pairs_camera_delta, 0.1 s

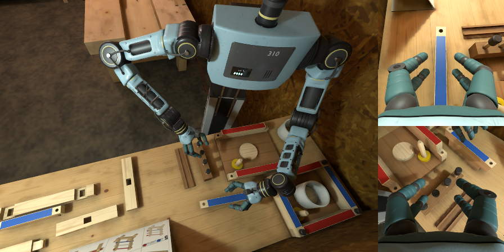R 52 108 812, 59 67 46, -49 74 -45, 56, tips 19 -36 131, 19 35 131, -19 35 131, -19 -36 131. L 187 313 751, -72 45 53, -18 -86 48, 48, tips 19 32 131, 19 -32 131, -19 -32 131, -19 32 131. Base. Camera 906, 4 -50 -86

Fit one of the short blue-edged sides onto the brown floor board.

R: position x=+0 y=+0 z=+0 grip=+1 index index_x=+0 index_y=+0 index_z=+0 middle middle_x=+0 middle_y=+0 middle_z=+0 ring ring_x=+0 ring_y=+0 ring_z=+0 | L: position x=+0 y=+4 z=+7 rotation rx=-0.3 ry=-0.1 rz=-0.2 grip=+1 thumb thumb_x=+0 thumb_y=+0 thumb_z=+0 index index_x=+0 index_y=+0 index_z=+0 middle middle_x=+0 middle_y=+0 middle_z=+0 ring ring_x=+0 ring_y=+1 ring_z=+0 | base forward=+0 left=+0 turn_left=+0.0
